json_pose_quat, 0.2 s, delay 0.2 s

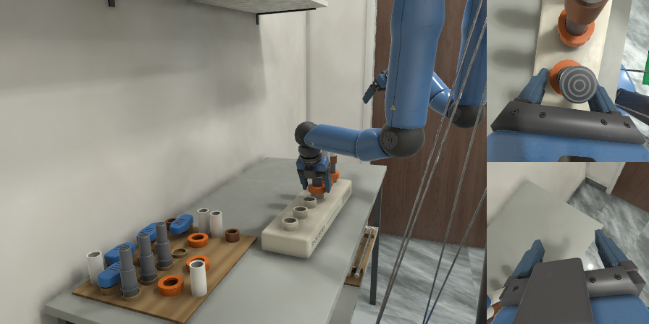R 489 -398 348, 65 -29 -71, -40 -91 0, 94. L 437 71 105, 15 -42 -89, -94 -34 0, 70. Base. Camera -314 1080 542, 71 -65 -27, -68 -73 -5
{"right": {"position": [0.489, -0.398, 0.348], "rotation": [0.079, 0.904, -0.191, 0.374], "gripper": 0.094}, "left": {"position": [0.437, 0.071, 0.105], "rotation": [0.133, 0.795, -0.561, 0.189], "gripper": 0.070}, "base": [0.000, 0.000, 0.000]}

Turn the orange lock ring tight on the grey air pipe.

{"left": {"position": [0.433, 0.068, 0.105], "rotation": [0.068, 0.931, -0.280, 0.223], "gripper": 0.055}}
